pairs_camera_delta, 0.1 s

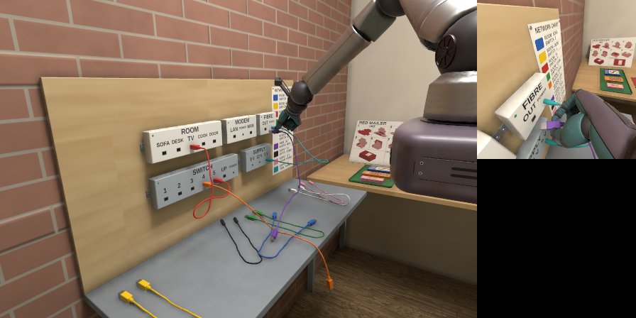R 152 -119 1110, -53 64 55, 56 -22 80, 1, tips 9 36 124, 17 58 126, 6 45 62, -10 44 55, -22 42 51. Base. Camera 1278, -4 -97 -24

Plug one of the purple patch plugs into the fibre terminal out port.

position x=-3 y=-2 z=+3 rotation rx=+0.1 ry=+0.1 rz=+0.0 grip=-1 thumb thumb_x=+9 thumb_y=+18 thumb_z=-6 index index_x=+2 index_y=-17 index_z=-6 middle middle_x=+0 middle_y=+0 middle_z=+0 ring ring_x=+0 ring_y=-1 ring_z=+0 little little_x=+0 little_y=+0 little_z=+0 | base forward=+0 left=+0 turn_left=+0.0
